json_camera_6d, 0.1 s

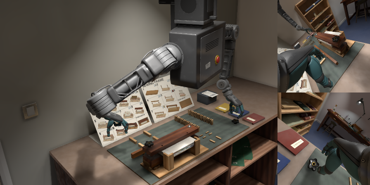R 669 144 2043, 6 92 38, 66 25 -71, 49, tips 15 15 124, 24 79 126, 6 79 125, -10 40 66. L -122 229 1692, 6 92 39, -95 17 -26, 87, tips 15 4 124, 23 -97 126, 6 -98 125, -10 -40 66. Base. Camera 1059, -6 -92 -39
{"right": {"position": [0.669, 0.144, 2.043], "rotation": [0.751, -0.292, 0.592, 0.658, 0.249, -0.711], "gripper": 0.049, "thumb": [0.015, 0.015, 0.124], "index": [0.024, 0.079, 0.126], "middle": [0.006, 0.079, 0.125], "ring": [-0.010, 0.040, 0.066]}, "left": {"position": [-0.122, 0.229, 1.692], "rotation": [0.302, 0.356, -0.885, -0.951, 0.172, -0.255], "gripper": 0.087, "thumb": [0.015, 0.004, 0.124], "index": [0.023, -0.097, 0.126], "middle": [0.006, -0.098, 0.125], "ring": [-0.010, -0.040, 0.066]}, "base": [0.000, 0.000, 0.000]}

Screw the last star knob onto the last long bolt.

{"right": {"position": [0.678, 0.147, 2.049], "rotation": [0.750, -0.298, 0.591, 0.659, 0.250, -0.710], "gripper": 0.050, "thumb": [0.015, 0.014, 0.124], "index": [0.024, 0.079, 0.126], "middle": [0.006, 0.079, 0.125], "ring": [-0.010, 0.041, 0.066]}, "left": {"position": [-0.123, 0.229, 1.692], "rotation": [0.300, 0.355, -0.885, -0.952, 0.173, -0.253], "gripper": 0.086, "thumb": [0.015, 0.004, 0.124], "index": [0.023, -0.097, 0.126], "middle": [0.006, -0.098, 0.125], "ring": [-0.010, -0.040, 0.067]}, "base": [0.000, 0.000, 0.000]}
